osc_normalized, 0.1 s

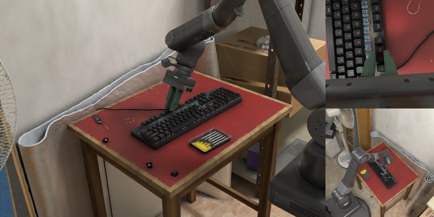R 596 84 45, 3 48 -88, 100 -6 0, 16. Base. Camera -246 918 710, 63 -60 -49, -71 -71 -5

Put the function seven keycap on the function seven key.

[0.000, 0.000, 0.000, 0.000, 0.000, 0.000, 0.44, 0.000, 0.000, 0.000]
